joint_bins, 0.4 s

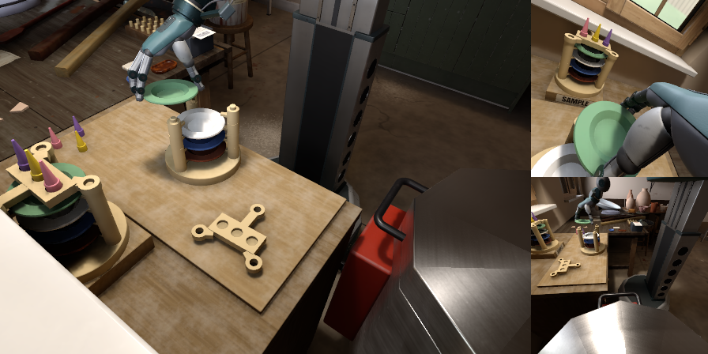R joints 11 57 126 -45 20, 515 -61 919, 15 18 -97, 89 -45 5, 96, tips 15 -15 122, 21 107 123, 4 105 125. Torso joints 832. Camera 912 448 1294, -60 -40 -70, -60 80 5

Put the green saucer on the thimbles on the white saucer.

118 134 147 101 139 241 128 128 128 128 128 128 128 128 128 128
